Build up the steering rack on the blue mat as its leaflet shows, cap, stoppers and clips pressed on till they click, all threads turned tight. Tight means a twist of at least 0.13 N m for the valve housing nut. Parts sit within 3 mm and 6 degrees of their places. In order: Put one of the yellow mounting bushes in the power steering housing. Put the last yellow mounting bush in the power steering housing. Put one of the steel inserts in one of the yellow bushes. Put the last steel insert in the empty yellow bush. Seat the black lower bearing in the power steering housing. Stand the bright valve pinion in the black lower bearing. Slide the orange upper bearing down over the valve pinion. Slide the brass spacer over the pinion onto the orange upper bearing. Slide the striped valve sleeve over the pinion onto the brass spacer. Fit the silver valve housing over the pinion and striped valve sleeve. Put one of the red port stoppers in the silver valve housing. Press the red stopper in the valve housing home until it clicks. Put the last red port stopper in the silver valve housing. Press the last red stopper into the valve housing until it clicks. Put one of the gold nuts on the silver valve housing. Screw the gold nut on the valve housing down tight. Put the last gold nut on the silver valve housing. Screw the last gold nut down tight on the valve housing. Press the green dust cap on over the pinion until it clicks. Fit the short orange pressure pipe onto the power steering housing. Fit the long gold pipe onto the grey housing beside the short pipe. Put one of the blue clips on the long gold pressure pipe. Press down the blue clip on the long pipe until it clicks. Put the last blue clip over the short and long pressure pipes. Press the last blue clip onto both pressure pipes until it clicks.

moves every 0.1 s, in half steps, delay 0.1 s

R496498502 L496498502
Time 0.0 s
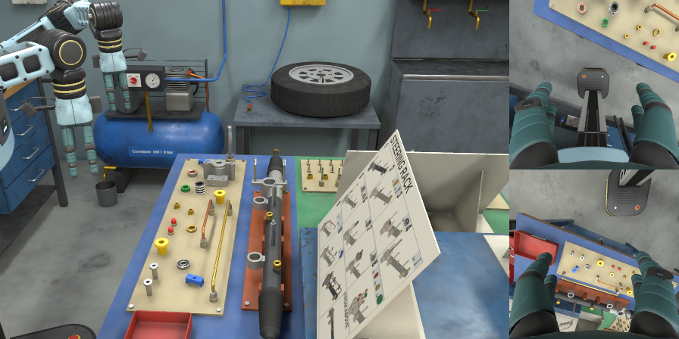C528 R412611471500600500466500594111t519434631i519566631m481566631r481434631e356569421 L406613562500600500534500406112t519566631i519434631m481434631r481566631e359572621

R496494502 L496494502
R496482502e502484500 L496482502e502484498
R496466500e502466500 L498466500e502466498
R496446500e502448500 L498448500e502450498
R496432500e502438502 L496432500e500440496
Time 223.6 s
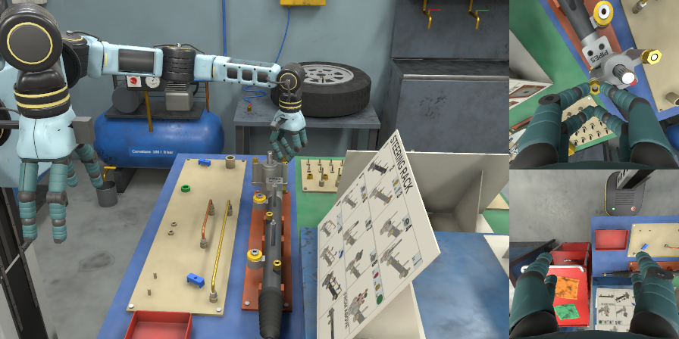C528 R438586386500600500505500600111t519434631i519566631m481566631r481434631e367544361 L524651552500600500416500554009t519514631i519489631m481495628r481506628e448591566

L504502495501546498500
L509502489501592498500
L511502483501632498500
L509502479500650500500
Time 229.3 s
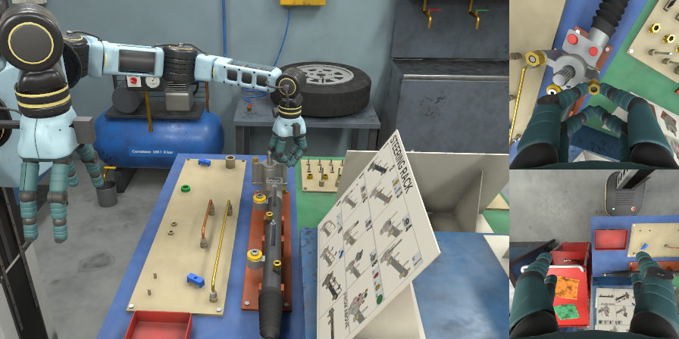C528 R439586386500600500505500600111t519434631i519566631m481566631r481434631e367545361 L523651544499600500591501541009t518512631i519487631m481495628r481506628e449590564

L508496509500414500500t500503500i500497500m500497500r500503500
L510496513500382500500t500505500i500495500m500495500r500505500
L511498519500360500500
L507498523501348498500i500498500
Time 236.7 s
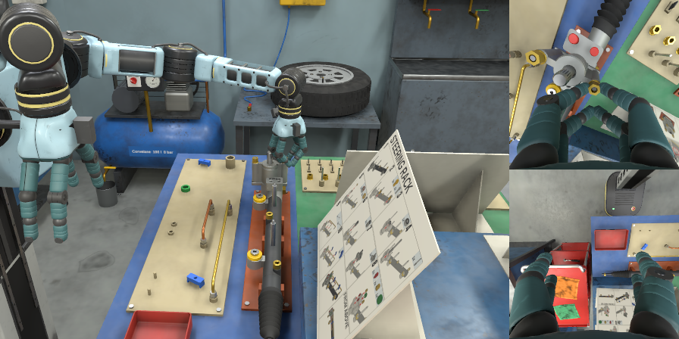C528 R439586386500600500505500600111t519434631i519566631m481566631r481434631e367545361 L523652544500600500591501542010t519513630i519487631m481495628r481505628e449590565

hold
L498496499500492500500t500488495i500519491m500512494r500488494
L500494500500480500500t500496498i500507497m500504498r500496498
L505494504500448500500t500501500i500499500m500499500r500501500
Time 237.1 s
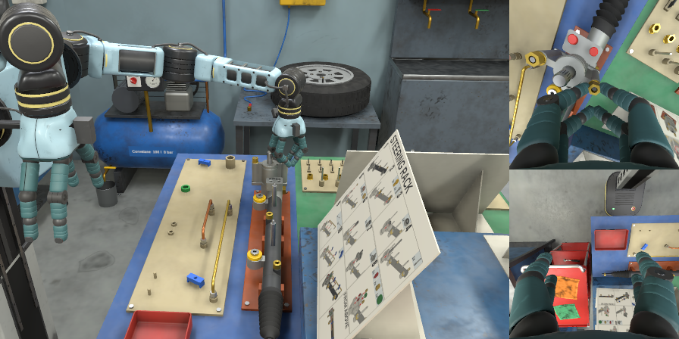C528 R439586386500600500505500600111t519434631i519566631m481566631r481434631e367545361 L523652544500600500591500541010t519513630i519487631m481495628r481505628e449590565

L508494509500414500500t500503500i500497500m500497500r500503500
L510496513500382500500t500504500i500496500m500496500r500504500
L511498519500360500500
L507500523500348500500
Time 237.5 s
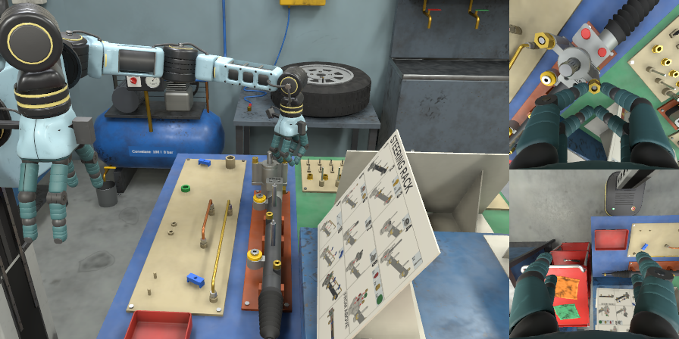C528 R438586385500600500505500600111t519434631i519566631m481566631r481434631e367544361 L525651545500600499569501572016t519516631i519484631m481492628r481508628e450589563

L503500528500342500500
L496500527500340500500t500499500m500497501r500503501
L492500527500338500500t499500500i500499500m500495502r500505502
L486498524500338500500m500494502r500506502
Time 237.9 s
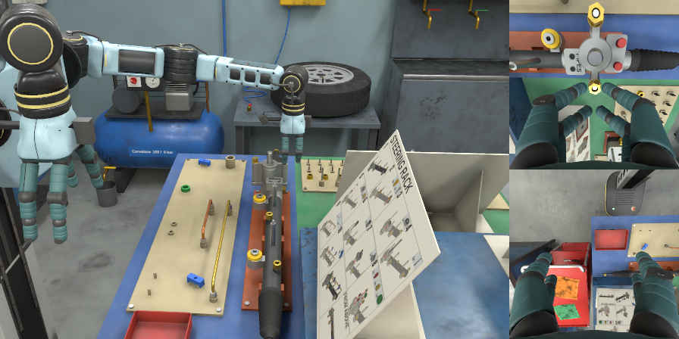C528 R439586385500600500505500600111t519434631i519566631m481566631r481434631e367545361 L526651549500600499494501600019t519518631i519483631m481490628r481511628e450590563

L484498520500346500500m500494502r500506502
L486498514500388500500
L491500508500434500500m500497501
hold
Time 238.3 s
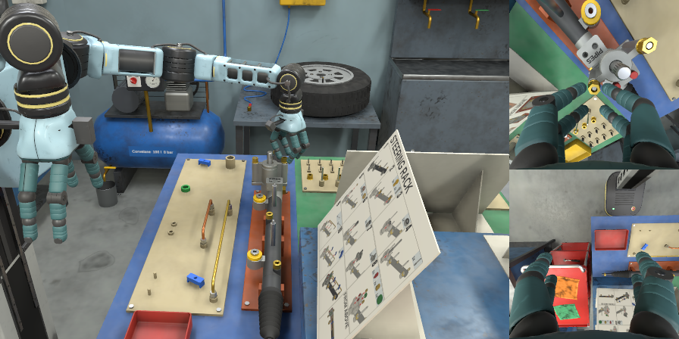C528 R438586385500600500505500600111t519434631i519566631m481566631r481434631e367545361 L524651552500600500423500564020t518518631i519482631m481483630r481517630e448590566

hold
L496498502
Lr500501500
hold
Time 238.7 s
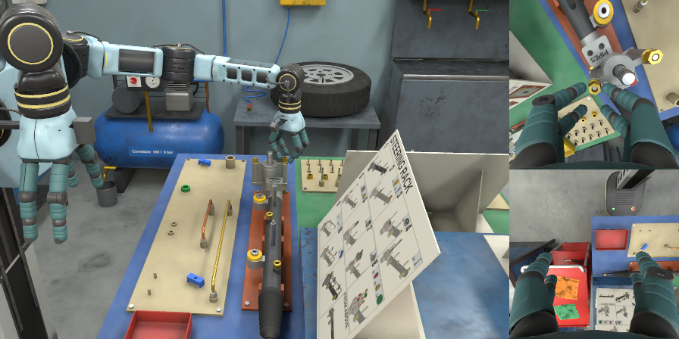C528 R439586385500600500505500600111t519434631i519566631m481566631r481434631e367544361 L524651552500600500416500554020t518518631i519482631m481482631r481518631e448591567

Lt500496500i500505500m500505500r500496500
L497500500
L497502500500504500500
L498502499500512500500t500496500i500502500m500505500r500496500
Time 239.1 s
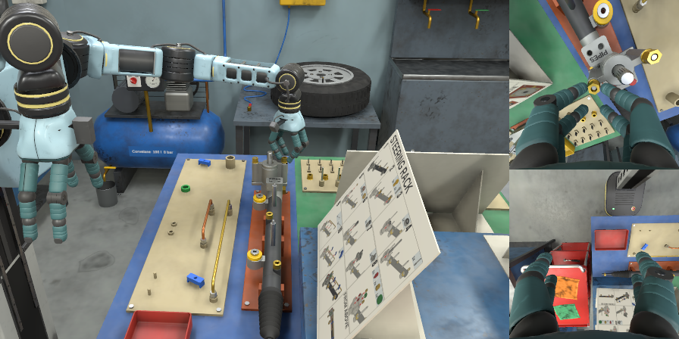C528 R438586386500600500505500600111t519434631i519566631m481566631r481434631e367545361 L524651553500600500416500554017t518516631i519483631m481484631r481517631e448591567

L501502498500524500500t500501500i500499500r500496500
L504500495500552500500t500498499i500505498m500504499r500497499
L508500491500582500500t500492497i500515494m500512495r500488495
L508500486500614500500t500485494i500524489m500520489r500480490
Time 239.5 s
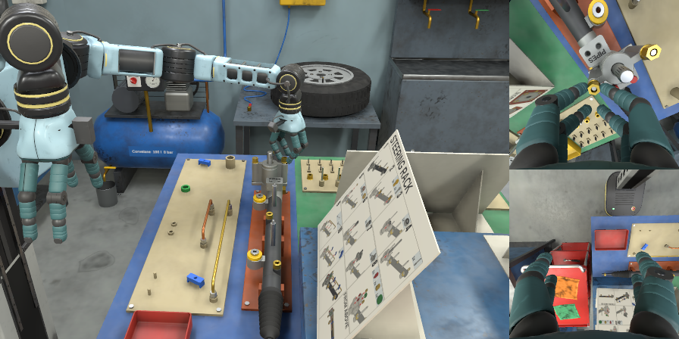C528 R438586386500600500505500600111t519434631i519566631m481566631r481434631e367544361 L524651552500600500423500564014t518515631i519485631m481489631r481512631e448591566

L508498481500638500500t500484493i500526487m500520488r500480489
L503498477500652500500t500483492r500482490
L499498476501658498500m500517490
L494498475501660498500t500484493
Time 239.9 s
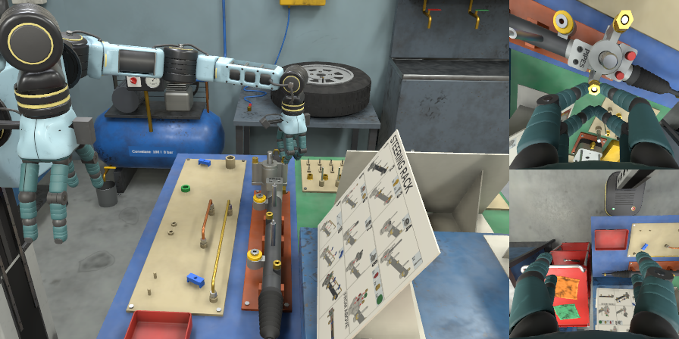C528 R439586385500600500505500600111t519434631i519566631m481566631r481434631e367544361 L526652550500600500479500598010t518513630i519487630m481495628r481506628e450590562

L489498476500660500500
L483498479500662500500
L481498482500654500500
L482498488500614500500
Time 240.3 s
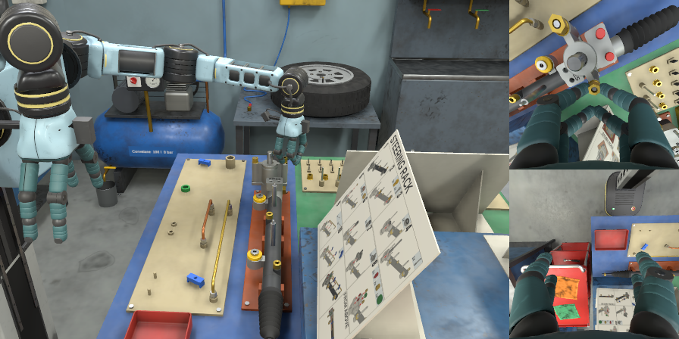C528 R438586386500600500505500600111t519434631i519566631m481566631r481434631e367545361 L525652546500600500560500580010t518513630i519487631m481495628r481506628e450590563

hold
hold
hold
hold
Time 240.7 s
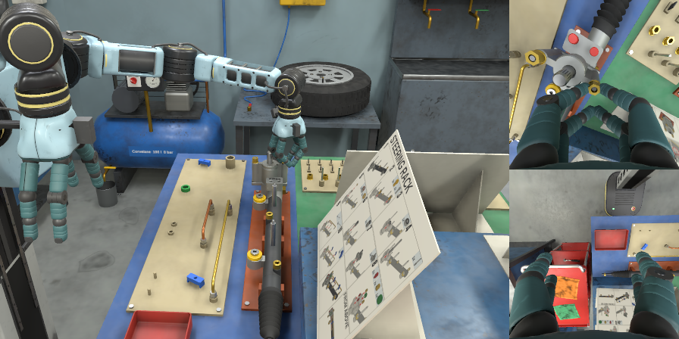C528 R439586386500600500505500600111t519434631i519566631m481566631r481434631e367545361 L523652544500600500591500542010t518513630i519487630m481495628r481506628e449590565

hold
L497496500500492500500t500488495i500519491m500513493r500487493
L499494502500480500500t500496499i500507498m500504498r500496498
L505494504500448500500t500501500i500499500m500499500r500501500
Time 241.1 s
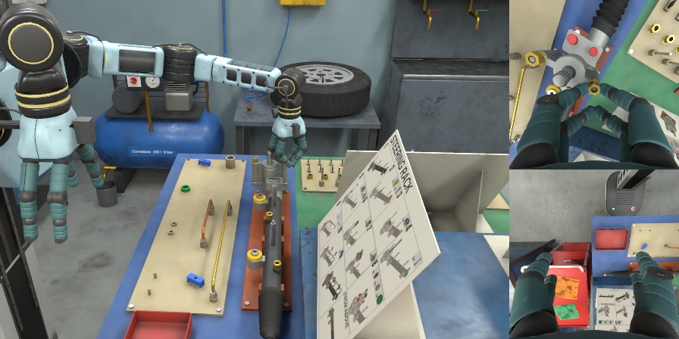C528 R439586386500600500505500600111t519434631i519566631m481566631r481434631e367545361 L523652544500600500591500542010t518513630i519487630m481495628r481506628e449590565

L508496509500414500500t500503500i500497500m500497500r500503500
L512496514500382500500t500504500i500496500m500496500r500504500
L511498519500360500500
L507500523500348500500t500501500m500497500r500503500
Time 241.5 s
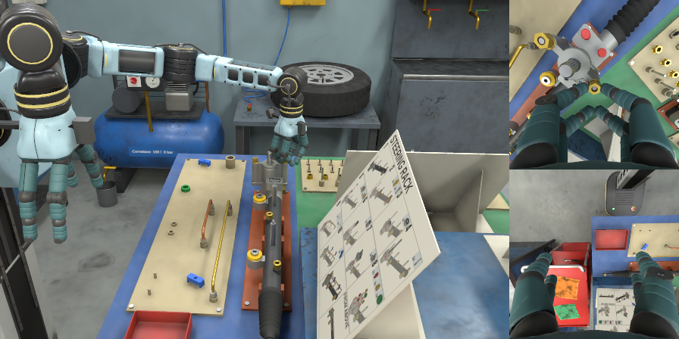C528 R438586385500600500505500600111t519434631i519566631m481566631r481434631e367545361 L524651545500600500569500572016t518516631i519484631m481492628r481509628e450590563

L503500525500342500500m500494502r500505502
L497500526501340498500t501500500i500499500m500493502r500506502
L492498527501340498500m500493502r500506502
L487498526500338500500t500501500i500499500m500495501
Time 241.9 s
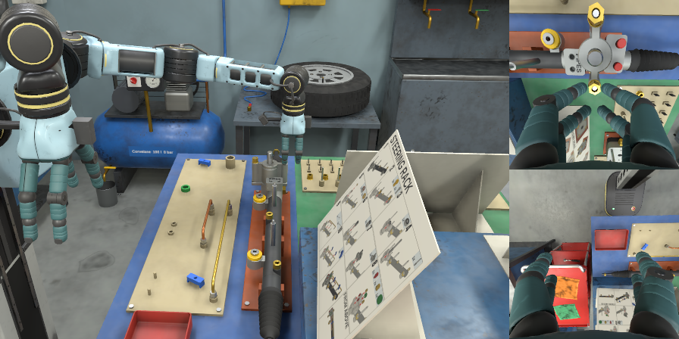C528 R439586385500600500505500600111t519434631i519566631m481566631r481434631e367545361 L526651549500600500494500600019t518517631i519483631m481487630r481513630e450590562

L482498522500346500500r500503501
L486498514500386500500
hold
hold
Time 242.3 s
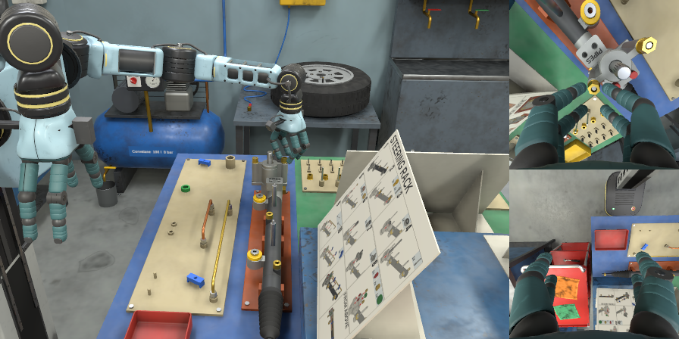C528 R438586385500600500505500600111t519434631i519566631m481566631r481434631e367545361 L524651552500600500423500564021t518518631i519482631m481483631r481518631e449590566

L496500502
hold
hold
Lt500496500i500505500m500504500r500495500
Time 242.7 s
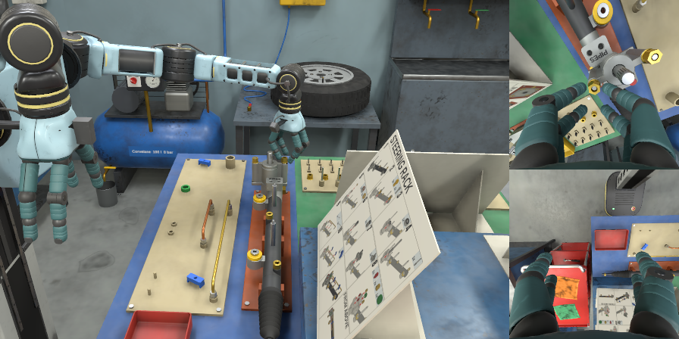C528 R439586385500600500505500600111t519434631i519566631m481566631r481434631e367544361 L524651553500600500416500554021t518518631i519482631m481482631r481518631e448591566

L497502500498502499500
L497502500498510499500t500496500i500505500r500495500
L501502498498524499500t500496500i500505500m500504500r500495500
L504500495500552500500t500501501i500500499m500504501
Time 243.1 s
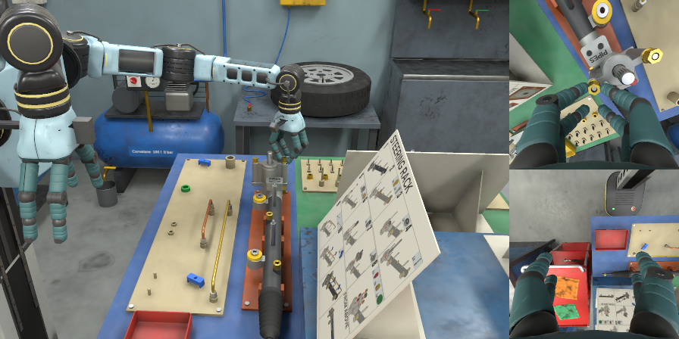C528 R438586385500600500505500600111t519434631i519566631m481566631r481434631e367545361 L524652553500600500418500557013t518515631i519485631m481486631r481513631e448591567

L508500491500582500500t500501500
L508500486500614500500t500494497i500510496m500507497r500492496
L506498479500638500500t500487494i500521491m500515491r500483491
L503498477500652500500t500482492i500527487m500521487r500478487
